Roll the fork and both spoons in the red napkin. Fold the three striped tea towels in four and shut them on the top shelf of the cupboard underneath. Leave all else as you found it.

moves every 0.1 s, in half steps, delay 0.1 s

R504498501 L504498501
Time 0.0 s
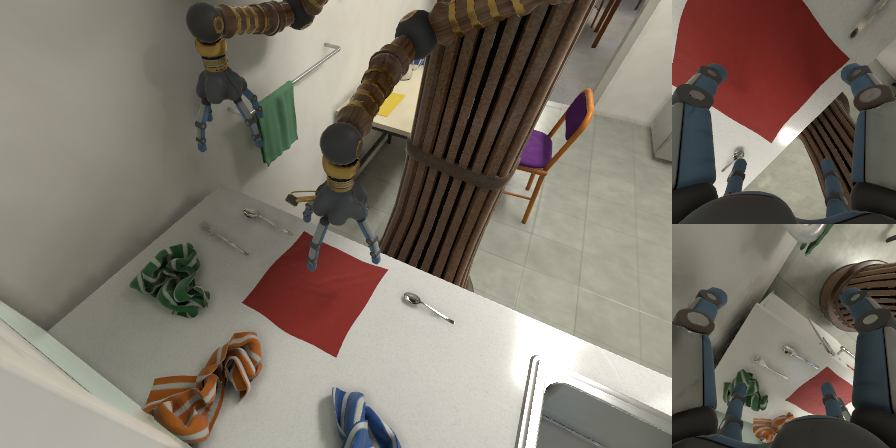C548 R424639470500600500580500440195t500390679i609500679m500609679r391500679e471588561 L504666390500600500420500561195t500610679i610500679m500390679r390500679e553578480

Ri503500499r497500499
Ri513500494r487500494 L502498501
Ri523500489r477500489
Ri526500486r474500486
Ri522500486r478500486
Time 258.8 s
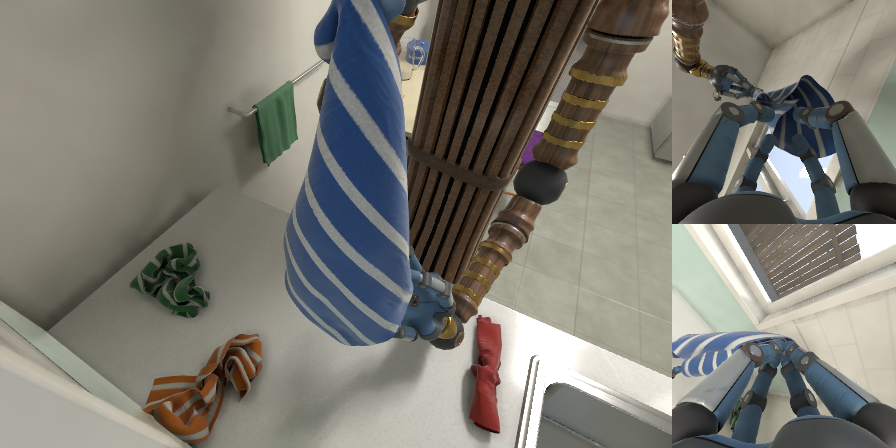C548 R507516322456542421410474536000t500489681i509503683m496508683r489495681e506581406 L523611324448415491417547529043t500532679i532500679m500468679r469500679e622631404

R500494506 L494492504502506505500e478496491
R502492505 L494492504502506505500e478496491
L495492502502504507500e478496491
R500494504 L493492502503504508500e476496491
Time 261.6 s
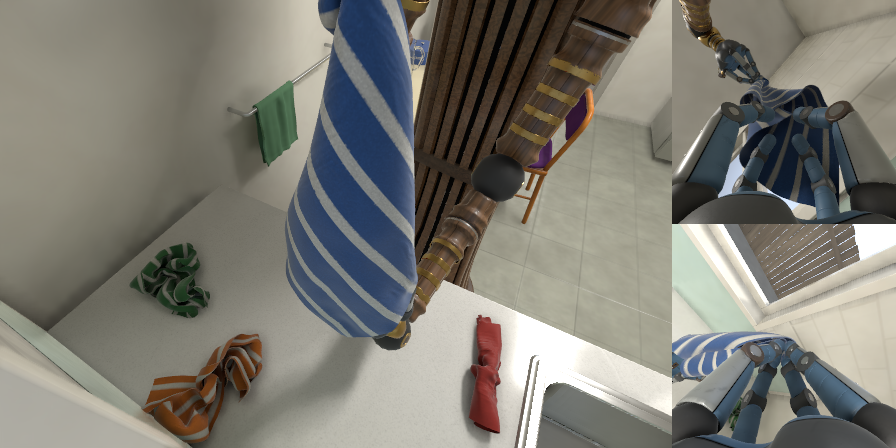C548 R508512323456542421410474536000t500489681i509503683m496508683r489495681e511578403 L508595320470405492416522550043t500532679i532500679m500468679r469500679e593624401

L497460503e489498513
L500466504
L500474504
L501482503
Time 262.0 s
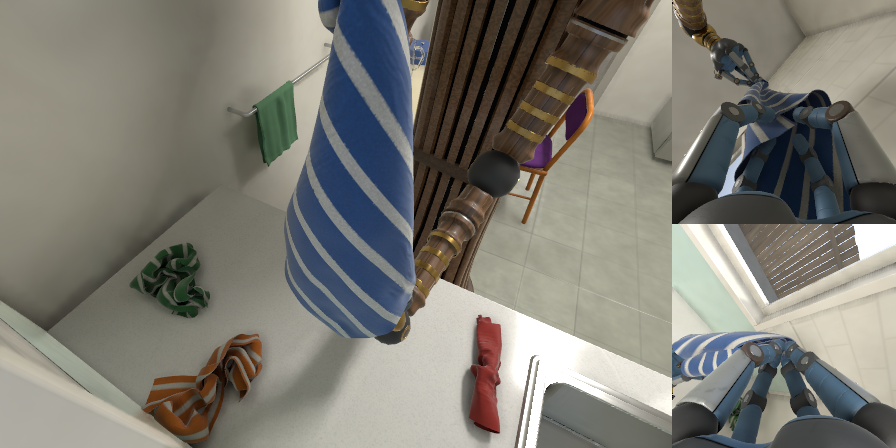C548 R508511323456542421410474536000t500489681i509503683m496508683r489495681e511578403 L507587320470405492416522550043t500532679i532500679m500468679r469500679e592624404

hold
L500496504
hold
hold
hold
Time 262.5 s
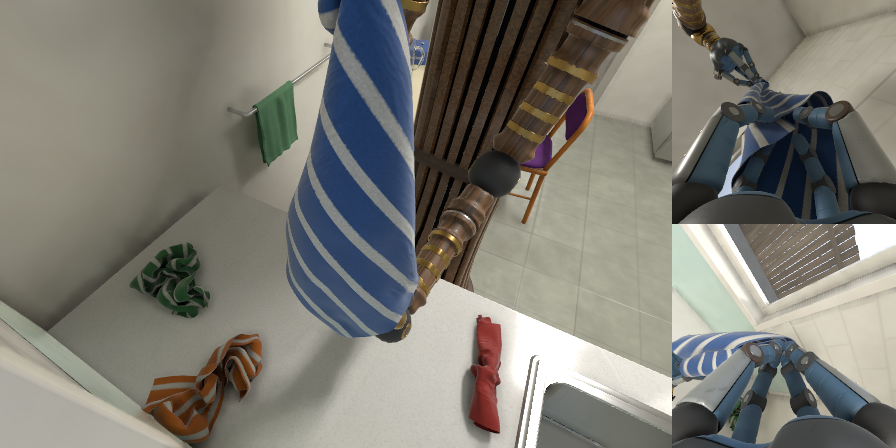C548 R508511323456542421410474536000t500489681i509503683m496508683r489495681e511578403 L507586320470405491416522550043t500532679i532500679m500468679r469500679e593625404

hold
hold
hold
hold
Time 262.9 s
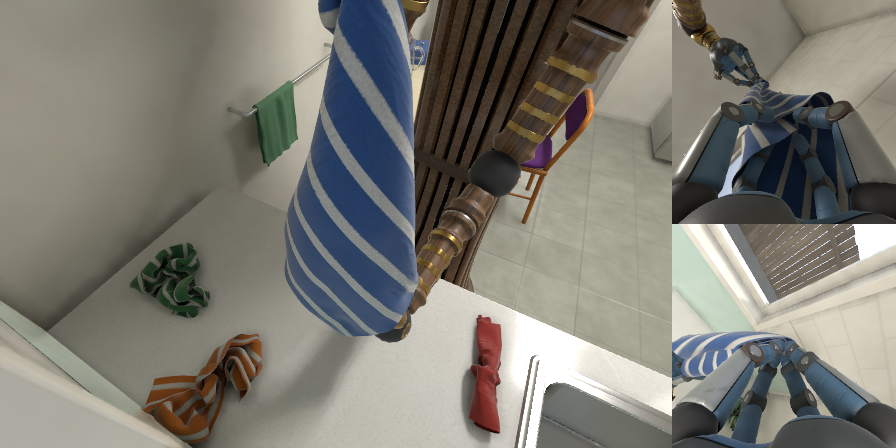C548 R508511323456542421410474536000t500489681i509503683m496508683r489495681e511578403 L507586320470405491416522550043t500532679i532500679m500468679r469500679e593625404

hold
hold
hold
hold
